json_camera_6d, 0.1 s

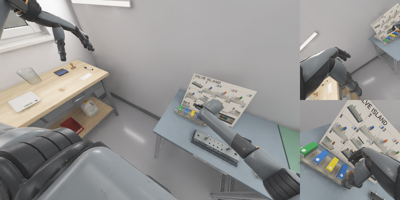R 387 101 750, 0 69 72, 53 -61 59, 65, tips 17 6 124, 27 87 125, 6 88 125, -13 40 67. L -295 -195 408, 0 68 73, -51 63 -58, 96, tips 17 13 122, 29 -106 123, 6 -107 125, -18 -107 121. Base. Camera 720, 0 -68 -73
{"right": {"position": [0.387, 0.101, 0.750], "rotation": [-0.848, -0.385, 0.365, 0.530, -0.613, 0.586], "gripper": 0.065, "thumb": [0.017, 0.006, 0.124], "index": [0.027, 0.087, 0.125], "middle": [0.006, 0.088, 0.125], "ring": [-0.013, 0.040, 0.067]}, "left": {"position": [-0.295, -0.195, 0.408], "rotation": [0.860, 0.375, -0.345, -0.510, 0.632, -0.584], "gripper": 0.096, "thumb": [0.017, 0.013, 0.122], "index": [0.029, -0.106, 0.123], "middle": [0.006, -0.107, 0.125], "ring": [-0.018, -0.107, 0.121]}, "base": [0.000, 0.000, 0.000]}

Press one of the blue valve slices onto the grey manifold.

{"right": {"position": [0.386, 0.106, 0.764], "rotation": [-0.848, -0.388, 0.361, 0.530, -0.616, 0.582], "gripper": 0.066, "thumb": [0.017, 0.005, 0.124], "index": [0.028, 0.088, 0.125], "middle": [0.006, 0.088, 0.125], "ring": [-0.013, 0.040, 0.067]}, "left": {"position": [-0.295, -0.195, 0.407], "rotation": [0.860, 0.375, -0.346, -0.510, 0.632, -0.583], "gripper": 0.096, "thumb": [0.017, 0.013, 0.122], "index": [0.029, -0.106, 0.123], "middle": [0.006, -0.107, 0.125], "ring": [-0.018, -0.107, 0.121]}, "base": [0.000, 0.000, 0.000]}
